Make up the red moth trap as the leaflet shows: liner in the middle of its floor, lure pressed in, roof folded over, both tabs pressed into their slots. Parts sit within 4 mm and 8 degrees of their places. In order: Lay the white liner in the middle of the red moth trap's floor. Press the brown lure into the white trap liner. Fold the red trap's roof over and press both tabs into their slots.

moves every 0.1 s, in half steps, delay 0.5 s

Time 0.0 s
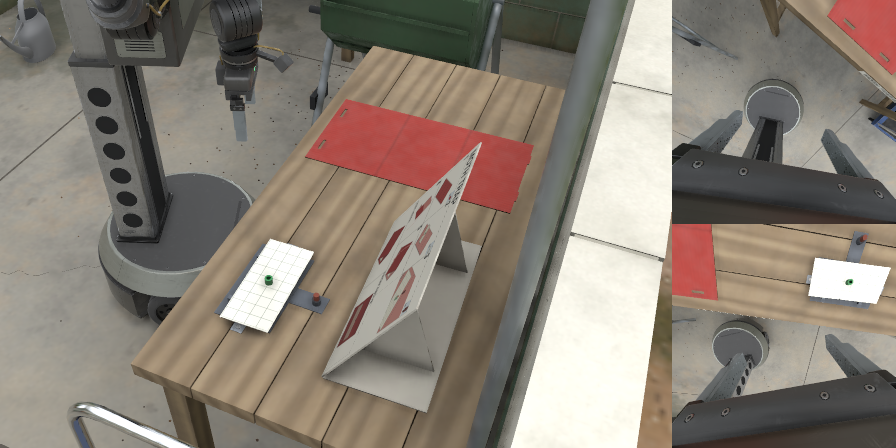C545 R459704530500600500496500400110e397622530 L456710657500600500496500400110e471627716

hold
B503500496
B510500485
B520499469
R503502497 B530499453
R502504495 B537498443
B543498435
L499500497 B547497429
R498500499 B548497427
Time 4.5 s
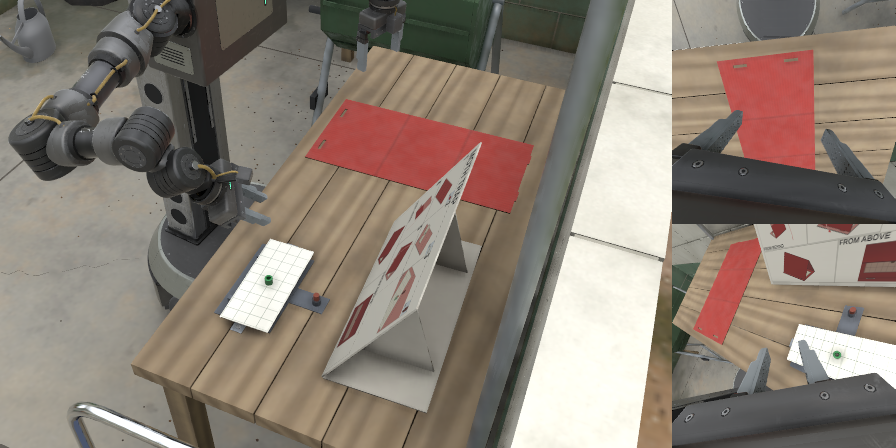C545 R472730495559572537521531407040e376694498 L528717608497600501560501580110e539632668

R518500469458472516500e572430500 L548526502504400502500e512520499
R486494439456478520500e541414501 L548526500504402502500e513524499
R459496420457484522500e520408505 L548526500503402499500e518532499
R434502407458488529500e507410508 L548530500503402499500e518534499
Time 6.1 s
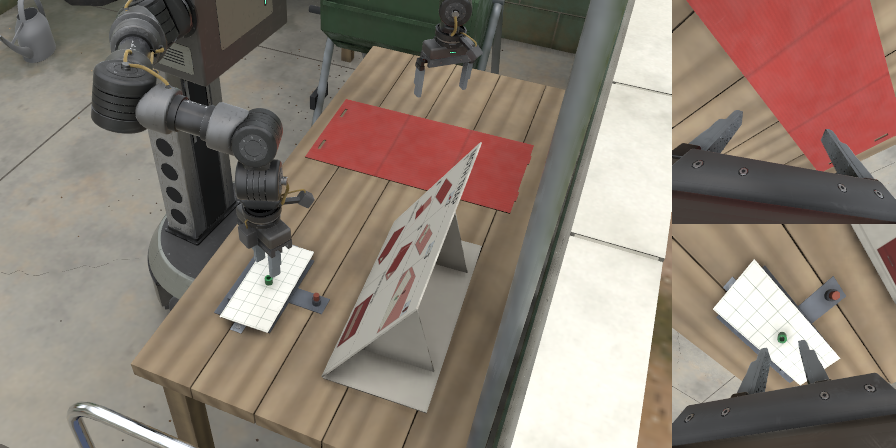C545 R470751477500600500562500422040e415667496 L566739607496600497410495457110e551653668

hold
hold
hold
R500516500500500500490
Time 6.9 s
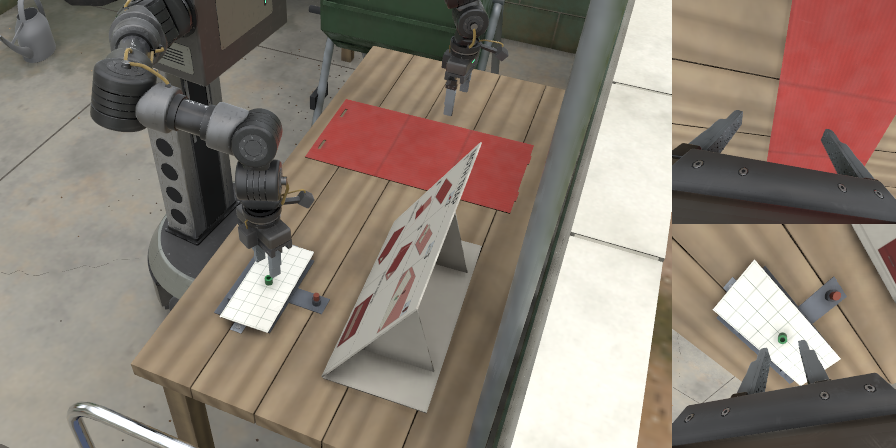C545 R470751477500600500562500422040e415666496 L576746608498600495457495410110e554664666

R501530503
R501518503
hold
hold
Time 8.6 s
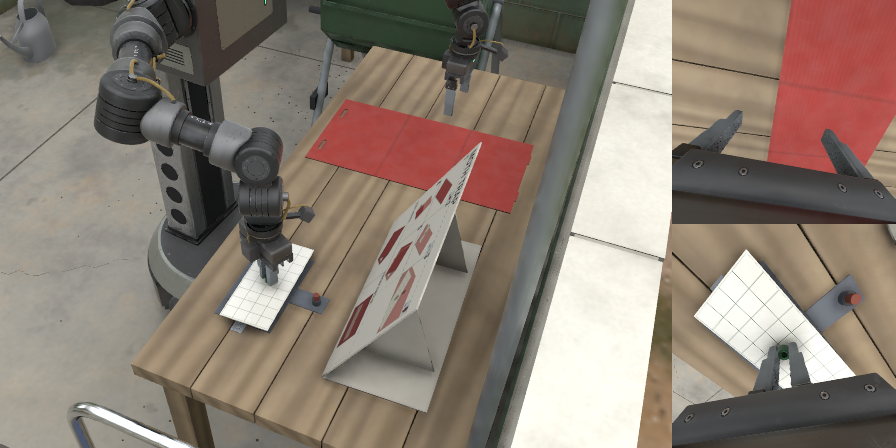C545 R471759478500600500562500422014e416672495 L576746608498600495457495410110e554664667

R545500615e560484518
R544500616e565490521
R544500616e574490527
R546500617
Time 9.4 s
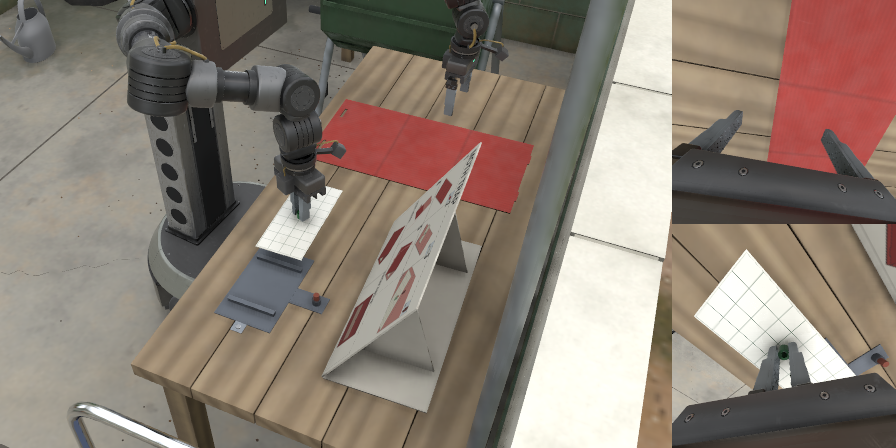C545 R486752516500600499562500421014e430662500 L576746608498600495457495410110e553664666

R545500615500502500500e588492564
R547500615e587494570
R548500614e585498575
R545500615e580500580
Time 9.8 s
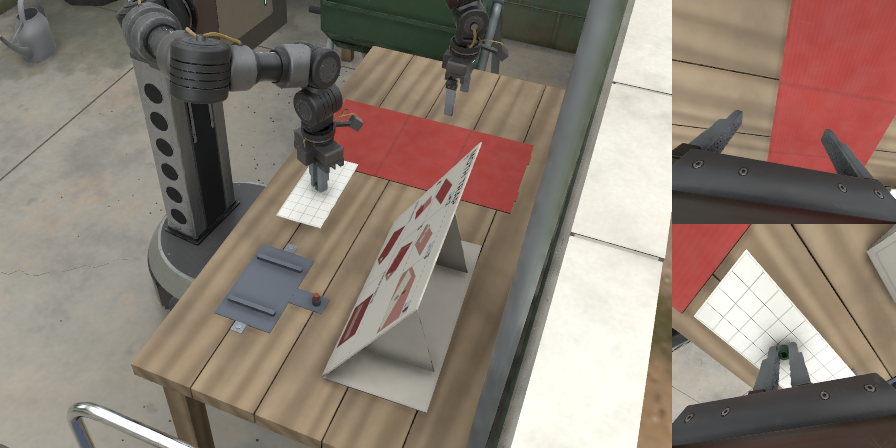C545 R495752539500600500562500421014e446661507 L576746608498600495457495410110e553664666

R545500615e576504585
R545500615e570504588
R546500613e563504590
R543508605e556510589
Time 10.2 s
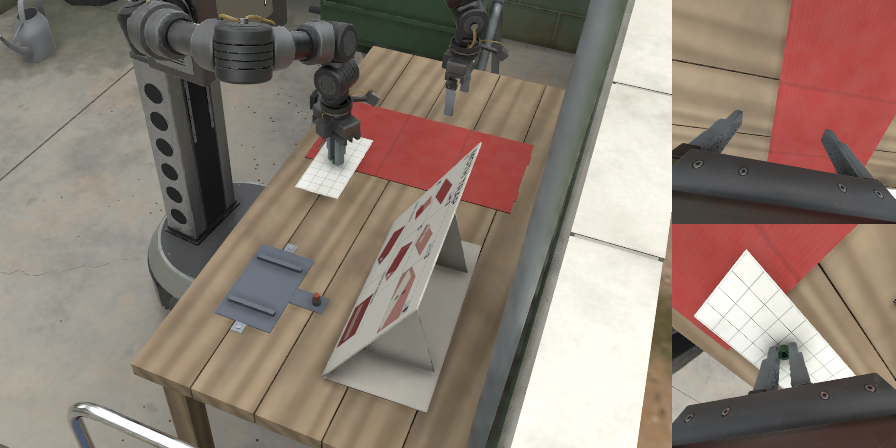C545 R504752561500600499561499421014e463660519 L576746608498600495457495410110e553664666

R538520592e548520579
R525536562e533528552
R512544532e521532527
R503532508
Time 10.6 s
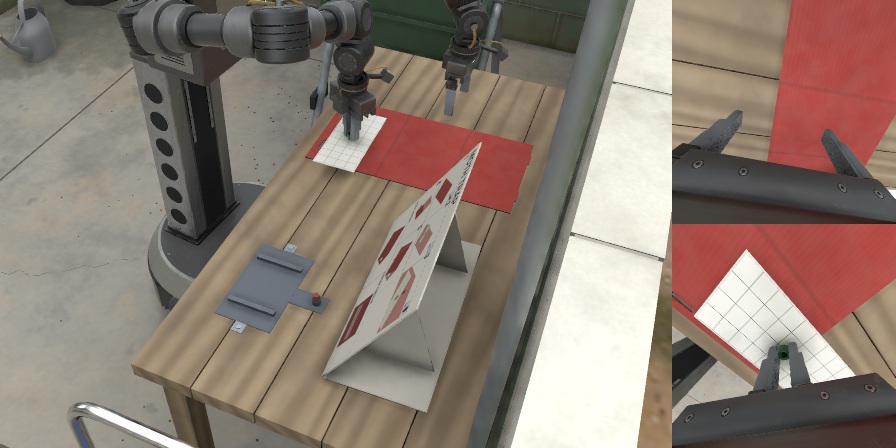C545 R513752583500600499561500421014e478660536 L576746608498600495457495410110e553664666

R500514500
hold
hold
hold
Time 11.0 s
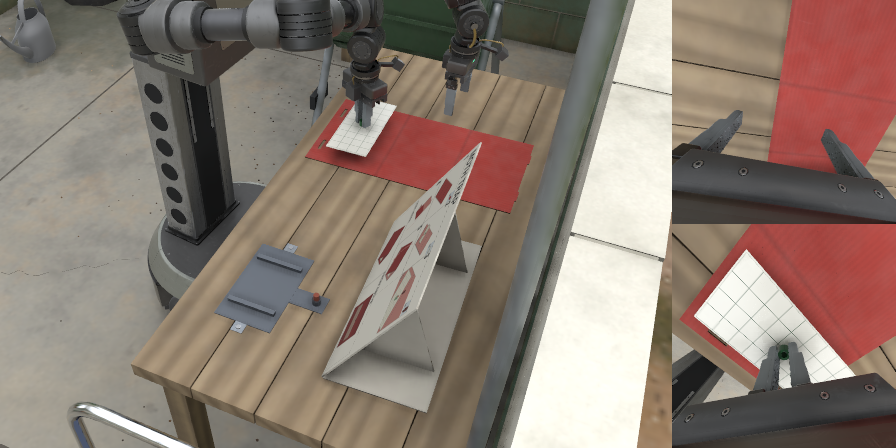C545 R520757599500600499561500421014e488663551 L576746608498600495457495410110e553664666

hold
hold
hold
R499514502
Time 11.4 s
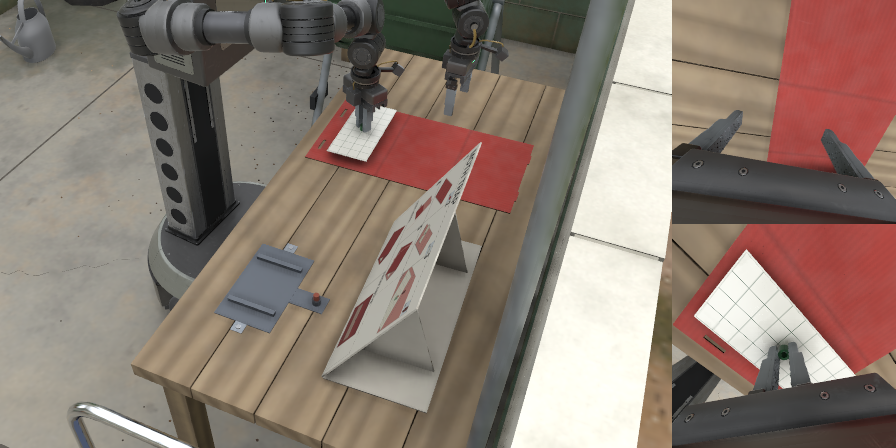C545 R520760599500600500561500421014e489666553 L576746608498600495457495410110e553664666

R499526502500502500500
R499528502
R500518500501502498516
R500510500501500498500
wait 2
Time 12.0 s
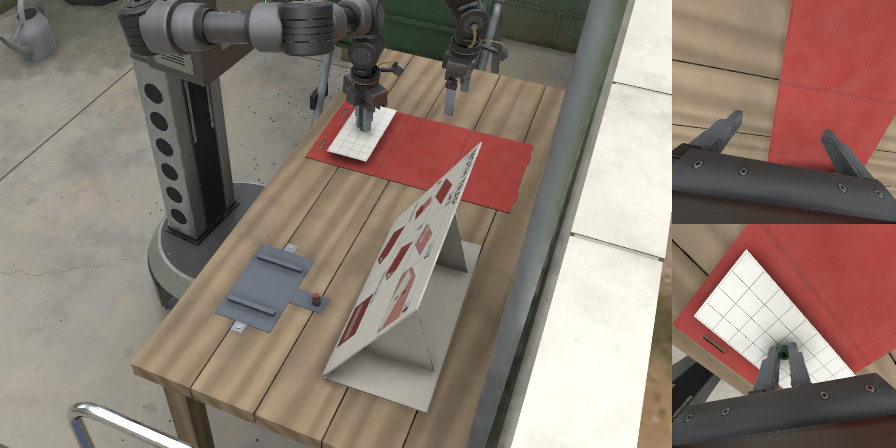C545 R520760599500600499561500421014e489667553 L576746608498600495457495410110e553664666

hold
hold
hold
R499472502
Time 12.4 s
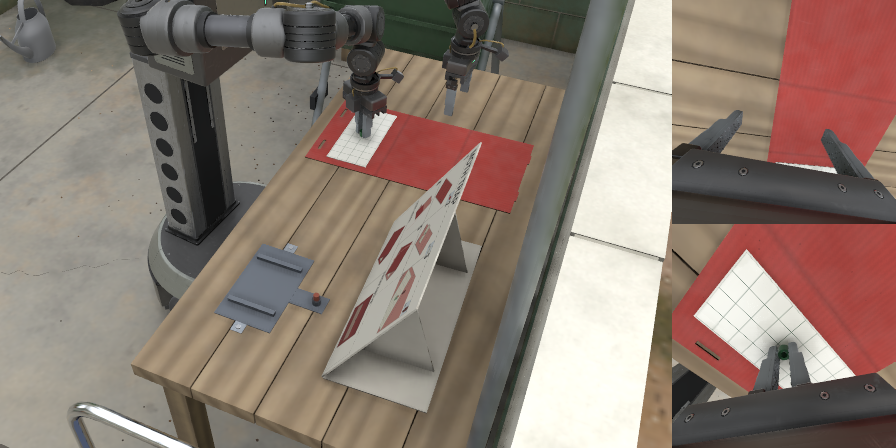C545 R520764599500600500560500420018e490670553 L576746608498600495457495410110e553664666

R499446497500500500510
R496426474
R489428447
R482450417e454456436
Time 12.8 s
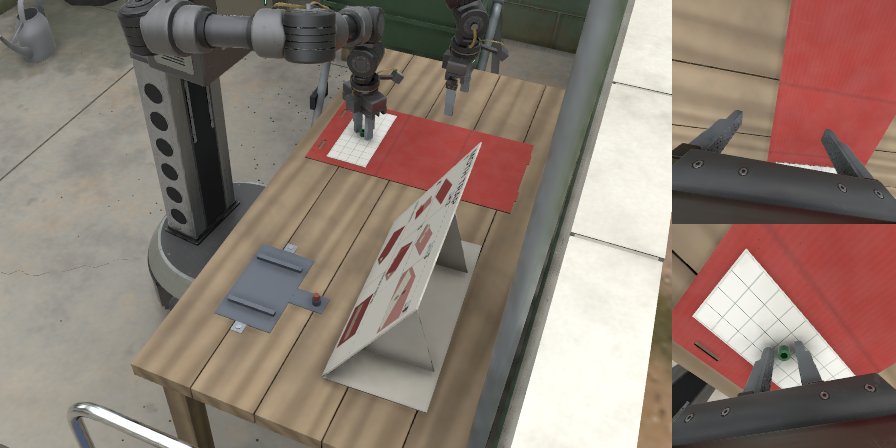C545 R520765599500600500560500420030e490670552 L576746608498600495457495410110e553664666

R479478396
R478498387
R479500385
R479500385
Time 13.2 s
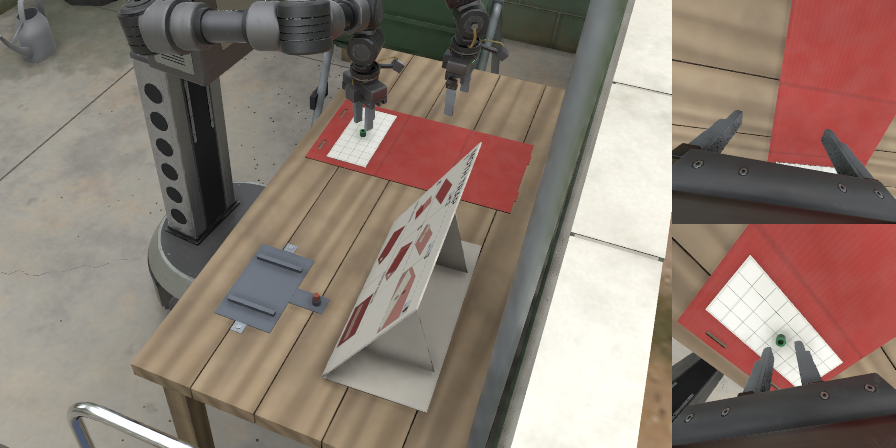C545 R519755596501600500560499420037e488665551 L576746608498600495457495410110e553664666

R477500386e440496434
R477500386
R478500387
R479500385
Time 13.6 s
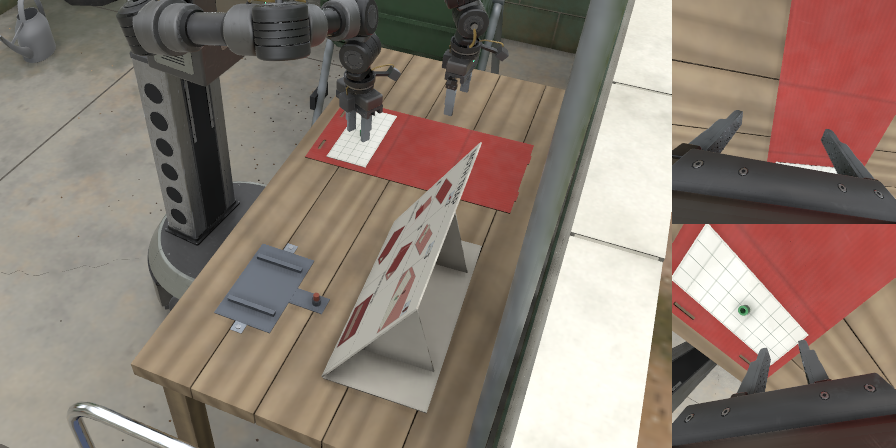C545 R516750577501600500561500420040e478659536 L576746608498600495457495410110e553664666

R478500387
R477498385e444500459
R478498387e446498465
R478498387e453496472
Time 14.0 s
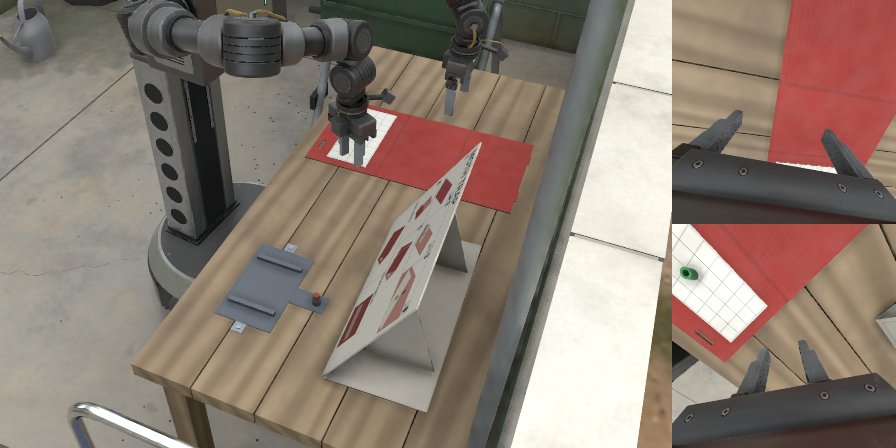C545 R511750555500600500561500420040e466659522 L576746608498600495457495410110e554664666

R478500387
R479500385
R477500385
R477500385
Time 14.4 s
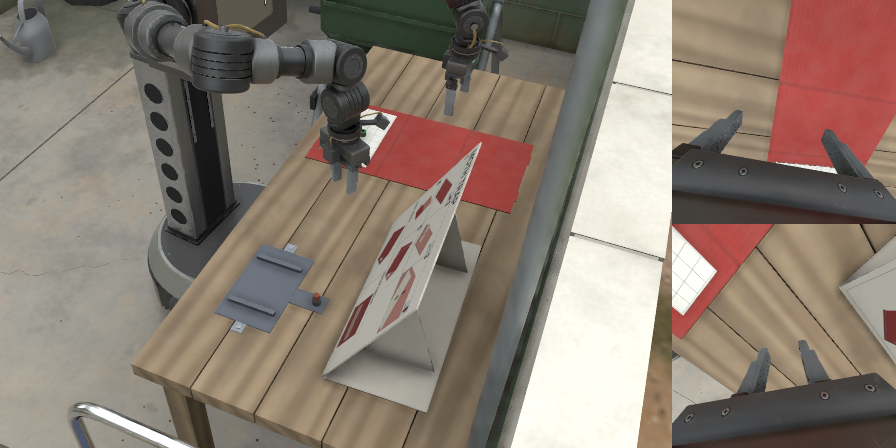C545 R507750532500600500561500420040e454660513 L576746608498600495457495410110e554664666

R478500387
R478500387
R478500387e504506500
R478500387
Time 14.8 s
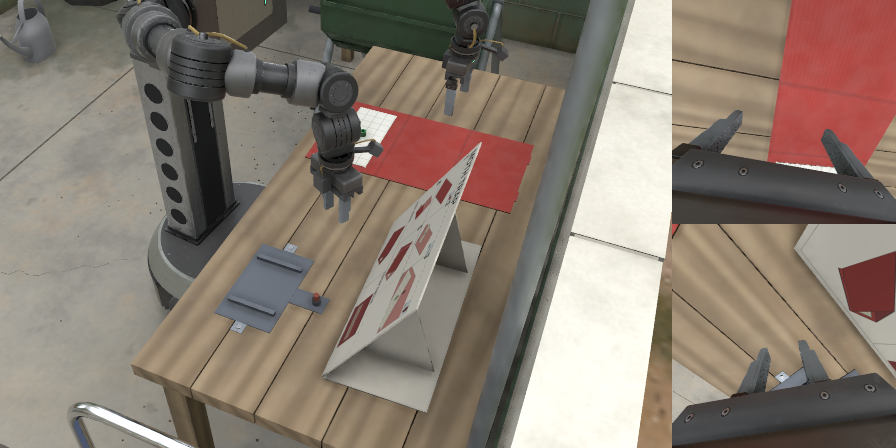C545 R503750510500600500561500420040e445660507 L576746608498600495457495410110e554664666

R479500390
R484508414
R490518443
R497518472e519530502
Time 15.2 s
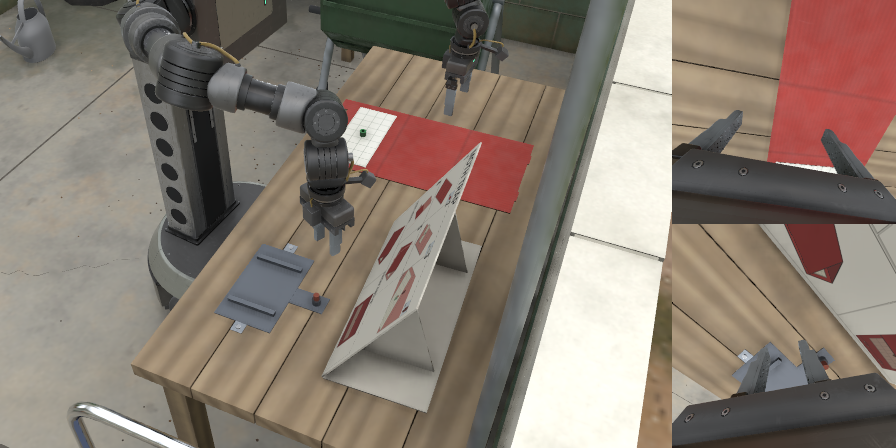C545 R498750488500600501560500420040e441662505 L576746608498600495457495410110e554664666

R500510491
hold
hold
hold
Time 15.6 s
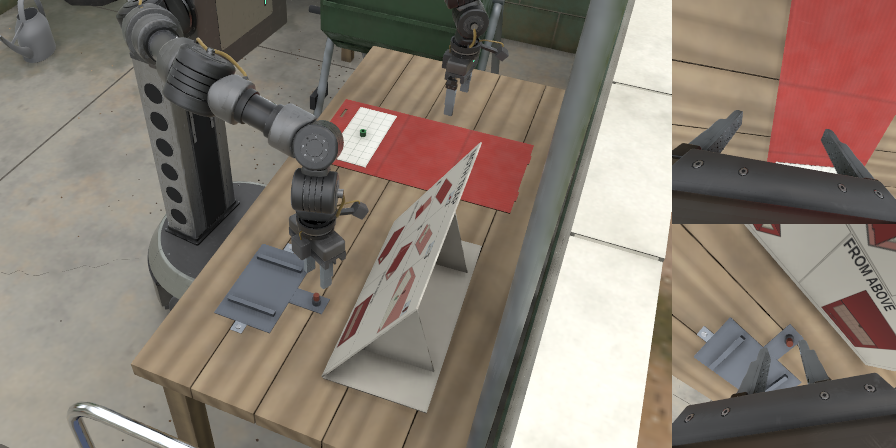C545 R494751469501600501560500420040e445665506 L576746608498600495457495410110e553664666

hold
hold
R499518502499500502484
R498536504
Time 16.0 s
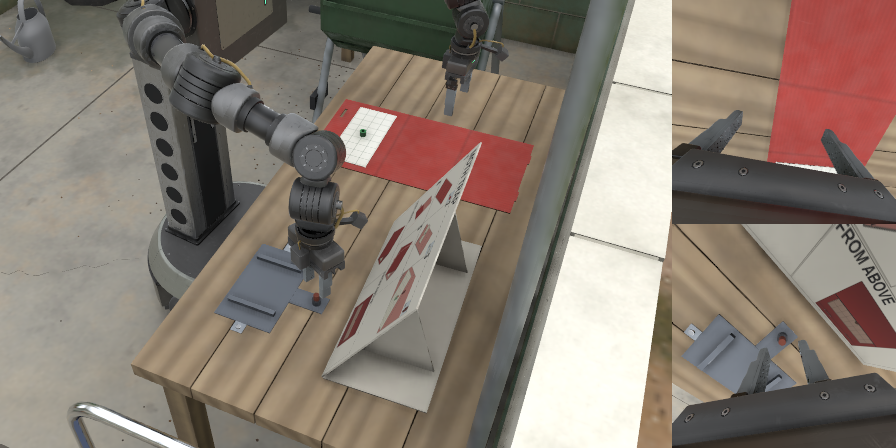C545 R494753467501600500561500420040e447669506 L576746608498600495457495410110e553664666

R498546504
R498540504
R499524502
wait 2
R502498501501500498476
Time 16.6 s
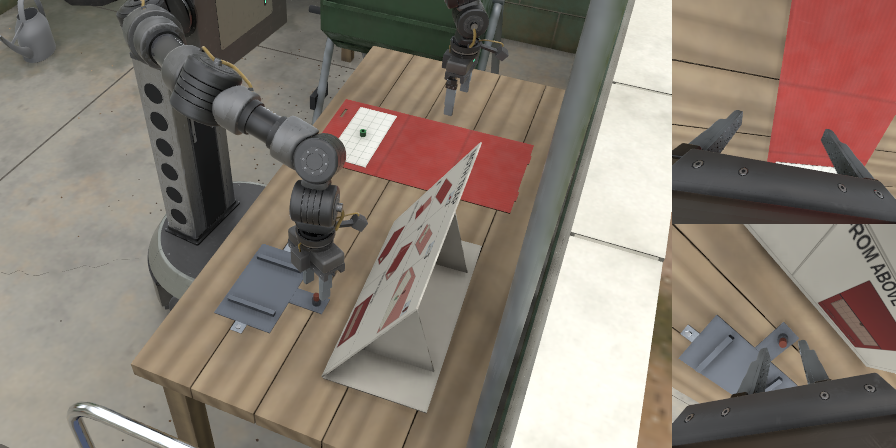C545 R494756467500600500560500420036e447671505 L576746608498600495457495410110e553664666

hold
R500500500500500500500
hold
hold
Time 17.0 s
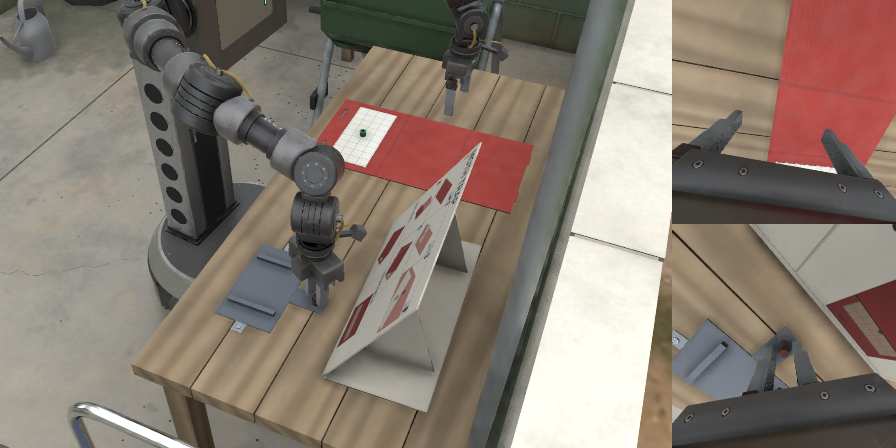C545 R494762467500600500560500420024e447674505 L576746608498600495457495410110e553664666

hold
hold
hold
R500482500
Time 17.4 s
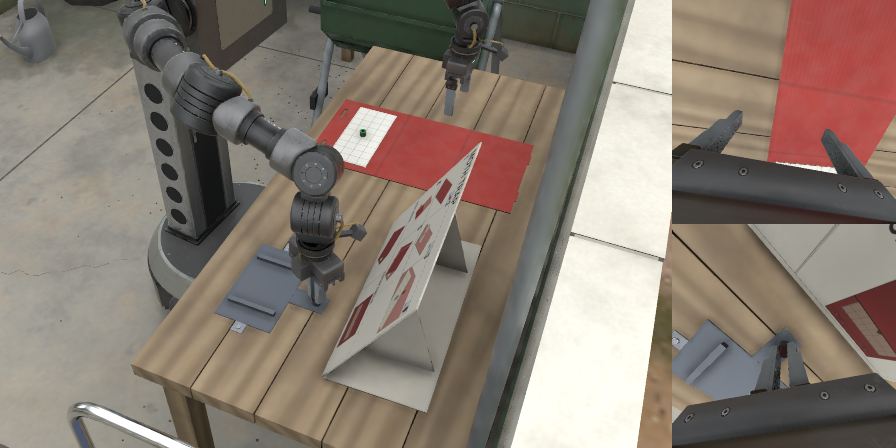C545 R494762467500600500561500420011e447674505 L576746608498600495457495410110e553664666

R500464504
R503450519
R506450540
R514466572
R517484598
R523498615
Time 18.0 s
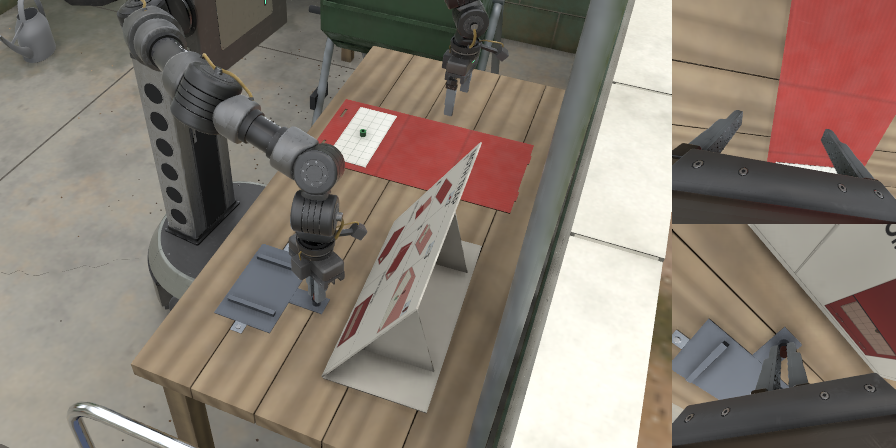C545 R494760467500600500560500420010e447673505 L576746608498600495457495410110e553664666

R522500617
R522500617
R521500619e517484512
R522500617e526472520
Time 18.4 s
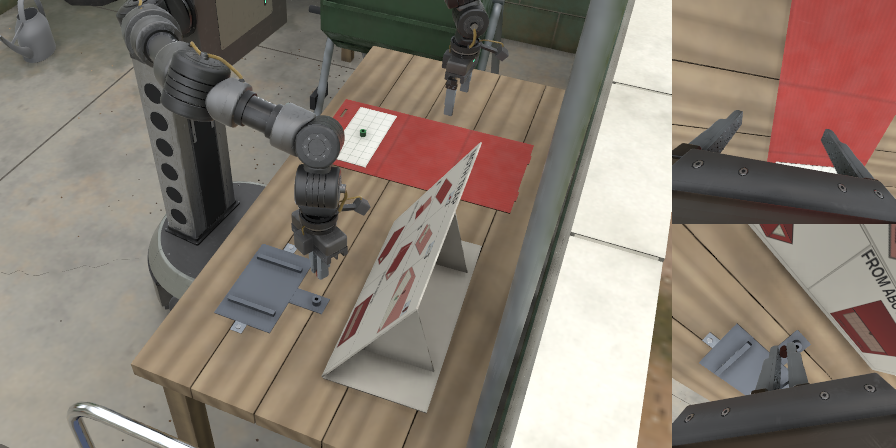C545 R496752477500600499560500420010e443667504 L576746608498600495457495410110e553664666

R522500617
R522500617
R522500617
R522500617
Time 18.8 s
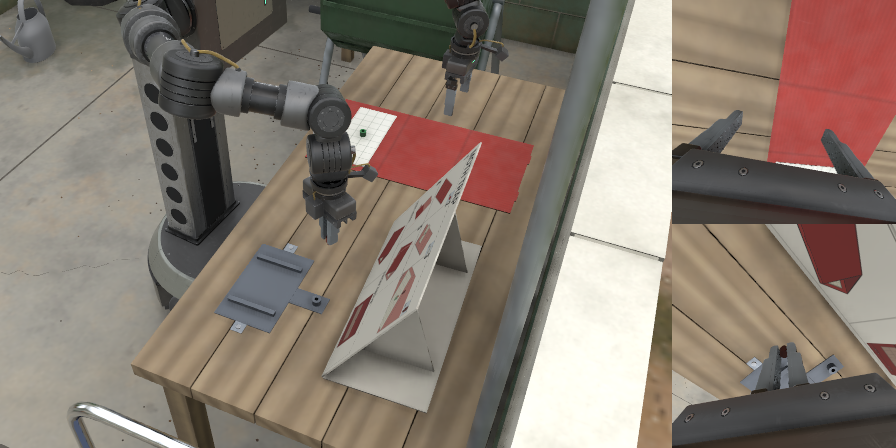C545 R500752499500600499560499420010e442666504 L576746608498600495457495410110e553664666

R521500615e555494538
R520500616e556494541
R523500615e560496547
R523500615e562488557
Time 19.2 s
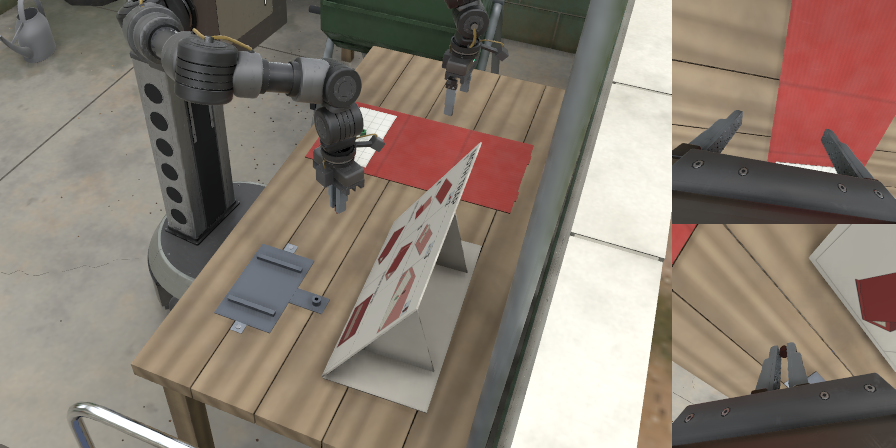C545 R505752522500600499560499420010e448662508 L576746608498600495457495410110e553664666

R523500615e564478568
R521500615e561484569
R520500616e560494571
R522500617e560500575
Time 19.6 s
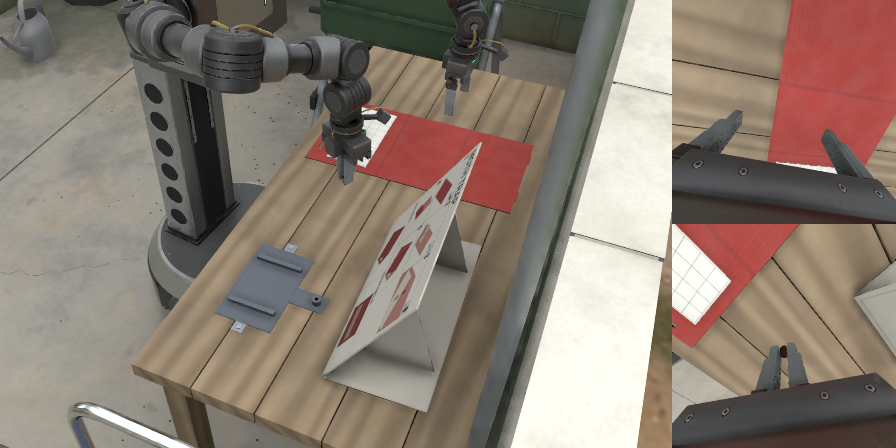C545 R509752545500600499560499420010e458661515 L576746608498600495457495410110e553664666

R523500615e558502581
R523500615e554506584
R521502610e547506580
R515514584e537512565
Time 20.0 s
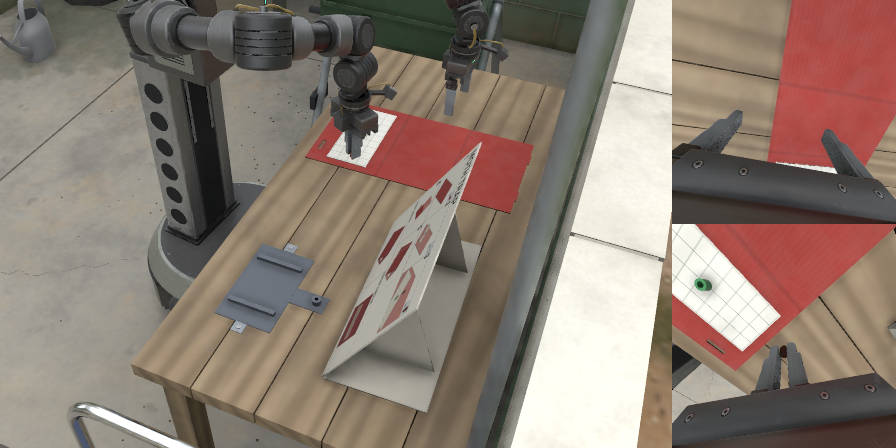C545 R513752567500600499560499420010e471659527 L576746608498600495457495410110e553664666

R508524554
R505522524
hold
R500502500
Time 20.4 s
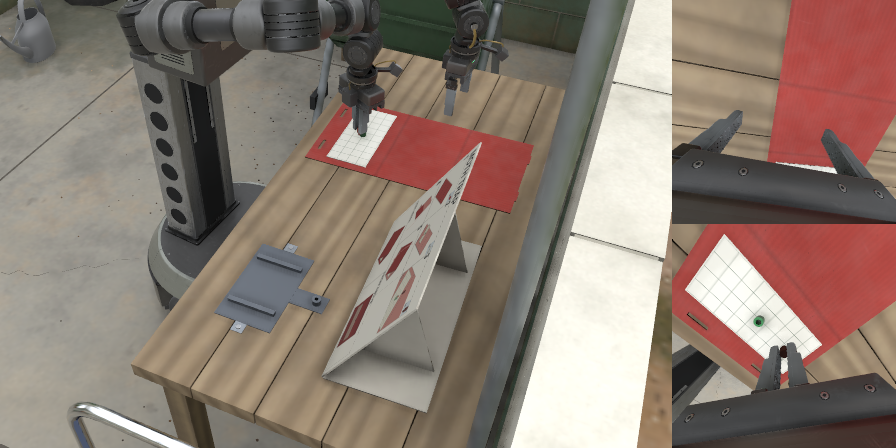C545 R518752590500600499561500420010e483659543 L576746608498600495457495410110e553664666

hold
hold
hold
R503512499
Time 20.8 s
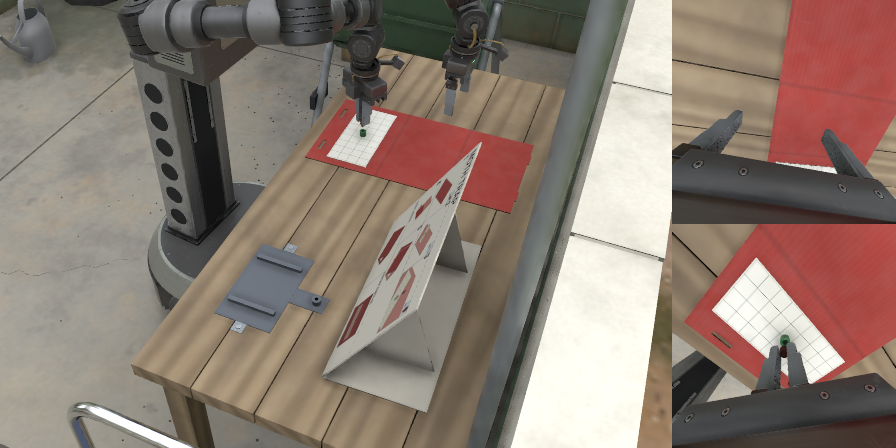C545 R520756600500600499561500420010e488662553 L576746608498600495457495410110e553664666

R503522497
R503526499
R503522499
R500522500
R500520500
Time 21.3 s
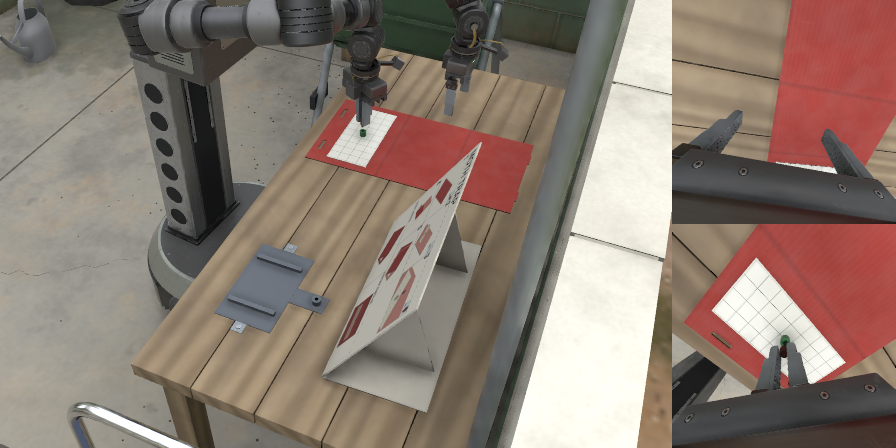C545 R520756600500600500561500420010e488662553 L576746608498600495457495410110e553664666

R498518499
hold
hold
hold
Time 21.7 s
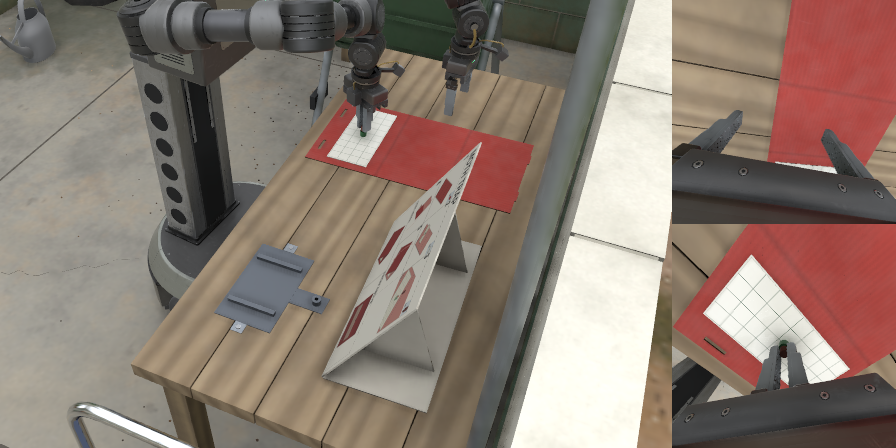C545 R520761599500600500560500420010e489665553 L576746608498600495457495410110e553664666

hold
R498504499
R500494500
R500490500
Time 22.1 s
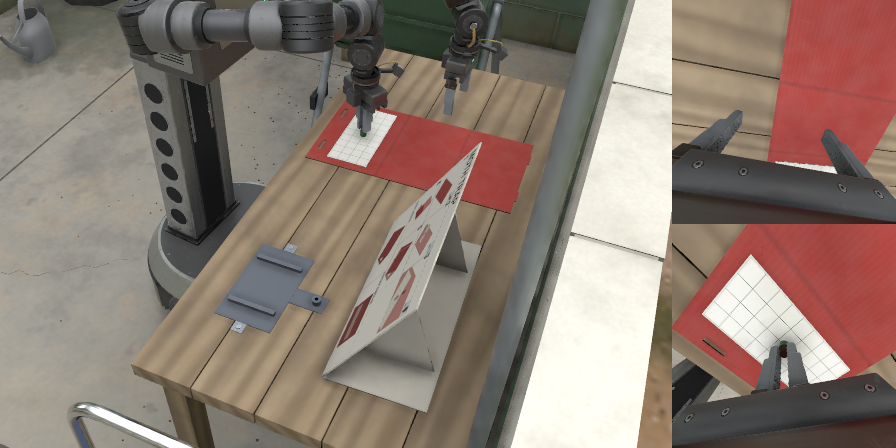C545 R520761599501600499560499420010e489666553 L576746608498600495457495410110e554664666

hold
hold
hold
hold
R498504499 L502504496
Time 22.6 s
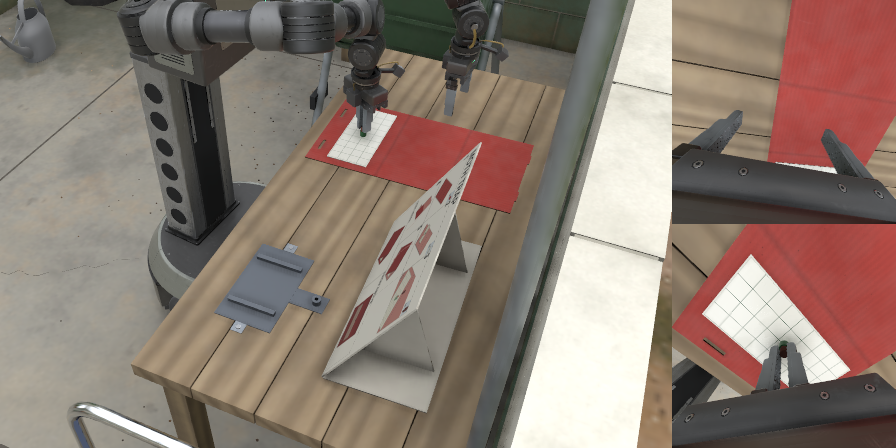C545 R520760599500600500561500420010e489666553 L576747608498600495457495410110e553664666

R497508501500500500515 L501508494
R497508503 L500512491
R499500502 L500514489
R502474496 L501516487
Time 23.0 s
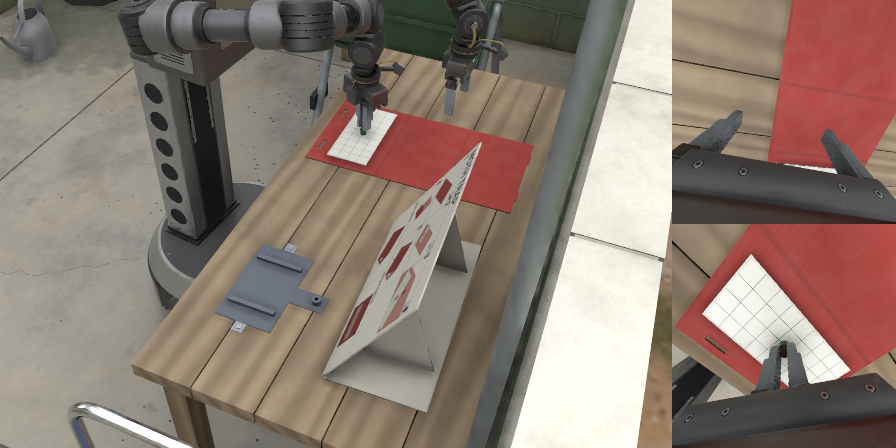C545 R520759599500600500561500420010e489665553 L576746608498600495457495410110e553664666

R506454492503500497500 L502518486
R513458491510500487500 L501518483
R518480489517500477474e470494440 L502520481
R524496486522500470500 L500522480
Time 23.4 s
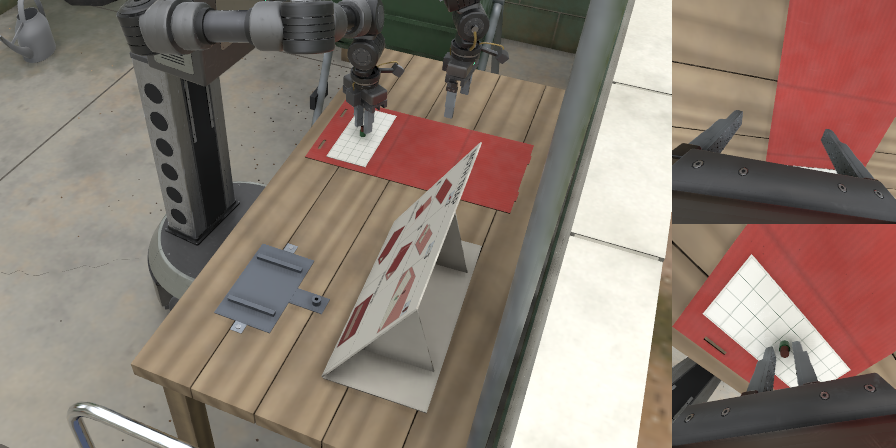C545 R520761600500600500561500420025e489666553 L576748607498600495457495410110e553665665

R524504485525500469500 L502524481
R527508484526500468500 L502522481
R528510482526500468500 L503518484
R528508482526500468500 L502516486
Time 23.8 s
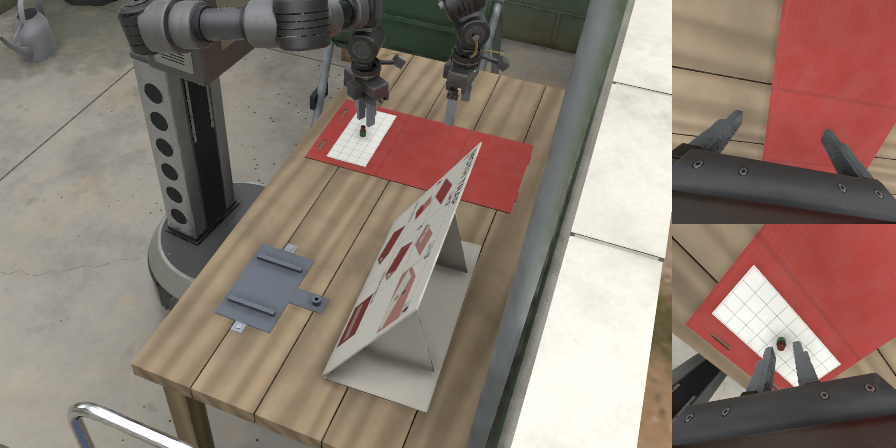C545 R522754598505600504561500420025e487662550 L577751604498600495457495410110e552667662

R528506482526500468500 L501514487
R525506483523500469500 L502512490
R523506482521500472500 L501510492
R519504487516500479500e461544460 L501508494
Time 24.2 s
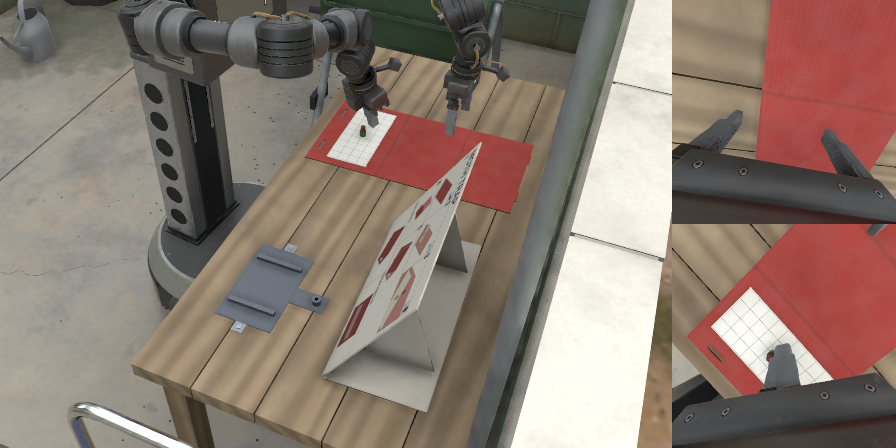C545 R527755595525595519561500420000e480667535 L577756600498600495457495410110e551671657

R513502491511500485500e474526475 L502508496
R506500496506500492500e487514485 L501504498
hold
hold
